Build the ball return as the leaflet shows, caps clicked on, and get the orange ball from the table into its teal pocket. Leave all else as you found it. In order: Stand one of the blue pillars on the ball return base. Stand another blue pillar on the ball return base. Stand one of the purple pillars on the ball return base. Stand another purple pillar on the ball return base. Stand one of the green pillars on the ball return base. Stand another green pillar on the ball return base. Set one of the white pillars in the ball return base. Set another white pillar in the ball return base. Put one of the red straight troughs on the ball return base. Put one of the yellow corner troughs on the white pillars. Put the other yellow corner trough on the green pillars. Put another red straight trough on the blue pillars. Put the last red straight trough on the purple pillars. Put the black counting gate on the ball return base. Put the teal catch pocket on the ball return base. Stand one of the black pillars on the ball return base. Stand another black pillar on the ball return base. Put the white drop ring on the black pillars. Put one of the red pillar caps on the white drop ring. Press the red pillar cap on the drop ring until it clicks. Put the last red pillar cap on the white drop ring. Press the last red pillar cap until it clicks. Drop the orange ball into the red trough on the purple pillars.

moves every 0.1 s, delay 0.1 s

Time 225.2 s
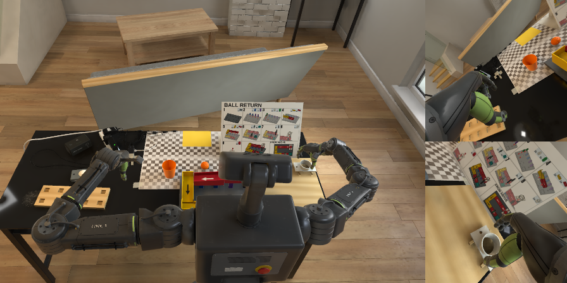C545 R627794513500600500446500584072t515503625i524591625m506590625r490540566l479539560e644725422 L420753454500600500505500400036t515489624i515418625m506457574r490460566l479461559e397704357

R500499499
R501503499
R503509500
R503513501
R502514500
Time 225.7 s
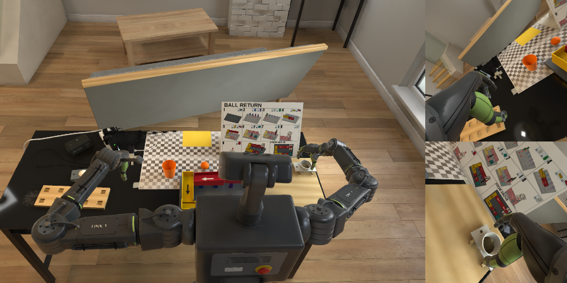C545 R628795513500600500446500584072t515503625i524591625m506590625r490540566l479539560e644726422 L420753454500600500505500400036t515489624i515418625m506457574r490460566l479461559e397704357

R501510499t500504500i500495500m500495500
R501504499
Ri500495500m500495500
R500499499t500503500i500495500m500495500
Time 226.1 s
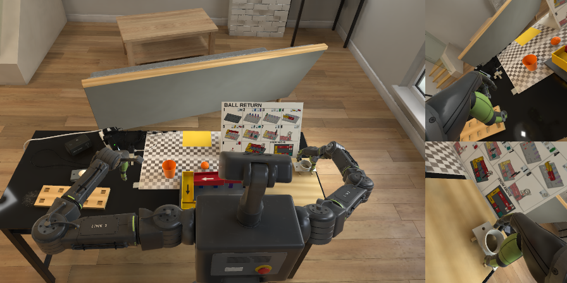C545 R628800513500600500446500584066t515506625i524587625m506587625r490540566l479539560e642728423 L420753454500600500505500400036t515489624i515418625m506457574r490460566l479461559e397704357

Rt500503500i500495500m500495500
Rt500504500i500495500m500495500
Rt500504500i500495500m500495500
Rt500504500i500495500m500495500
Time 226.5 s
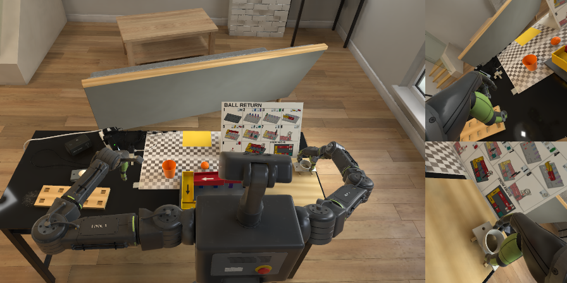C545 R628800513500600500446500584057t515509625i524581625m506581625r490540566l479539560e642728423 L420753454500600500505500400036t515489624i515418625m506457574r490460566l479461559e397704357

Rt500504500i500495500m500495500
Rt500499500i500495500m501500500
Rt500503500i500499500m500498500
Rt501511499i500497500m500496499r500500498l500501498
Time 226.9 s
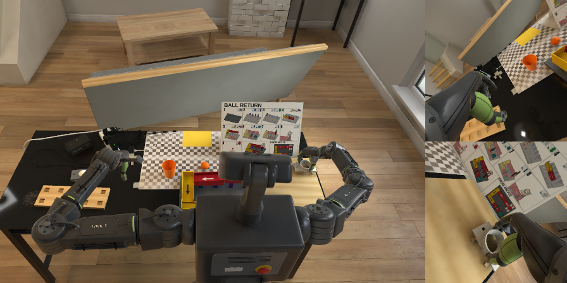C545 R628800513500600500446500584052t515510625i524576626m506578626r490540566l479539560e642728423 L420753454500600500505500400036t515489624i515418625m506457574r490460566l479461559e397704357

Rt501519498i499494499m500492498r500500497l501500497
Rt501519498i499493499m500492498l501500497
R500494499t501519497i499490498m500489497r500500497l501500497
R499485499r500500497
